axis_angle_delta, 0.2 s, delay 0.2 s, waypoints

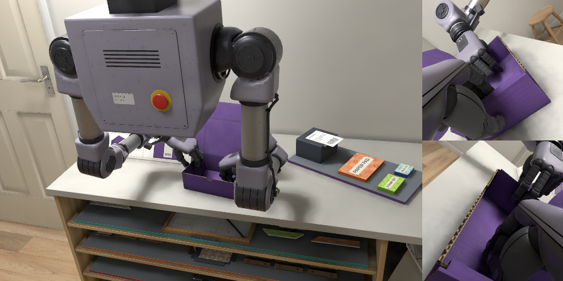R 346 -38 13, 2 9 -100, 19 98 9, 0, tips 21 44 80, 20 40 121, 5 44 74, -11 40 66, -27 37 59. L 380 104 48, 8 -24 -97, 11 97 -23, 14, tips 15 -34 123, 22 -63 123, 5 -63 123, -12 -45 58, -28 -40 51. Base. Camera -794 -419 829, 83 31 -47, 31 -95 -9

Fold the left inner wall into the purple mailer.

right position: -0.3 -0.2 -0.9; rotation: -0.69 -0.56 0.45 0.6; thumb: 0.0 0.0 -0.1; index: 0.0 0.2 0.1; middle: 0.0 0.0 0.0; ring: 0.0 -0.1 0.1; little: 0.0 0.0 0.0
left position: -0.2 0.3 0.5; rotation: -0.95 0.32 -0.01 7.9; gripper: 1.4; thumb: 0.0 0.0 0.0; index: 0.0 0.1 0.0; middle: 0.0 0.2 -0.1; ring: 0.0 0.1 0.0; little: 0.0 0.0 0.0
base: 0.0 0.0 0.0
